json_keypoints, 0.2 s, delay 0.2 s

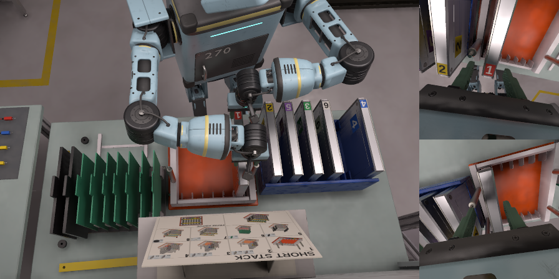R 459 -78 1051, 0 -1 -100, -27 -96 0, 55. L 290 -29 1051, 0 0 -100, -28 -96 0, 58. Base. Camera 739 -311 2119, -35 13 -93, 32 95 1
{"right": {"points": [458.3, -77.4, 1170.6, 468.6, -41.8, 1050.4, 448.5, -114.3, 1050.7]}, "left": {"points": [289.0, -28.6, 1171.0, 278.8, -66.0, 1051.0, 300.2, 8.7, 1051.1]}, "base": [0.0, 0.0, 0.000]}

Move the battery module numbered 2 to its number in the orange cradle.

{"right": {"points": [462.3, -7.1, 1183.1, 472.8, 29.5, 1062.8, 452.0, -45.3, 1063.3]}, "left": {"points": [292.5, 41.4, 1183.7, 282.5, 4.2, 1063.7, 303.8, 78.8, 1063.8]}}
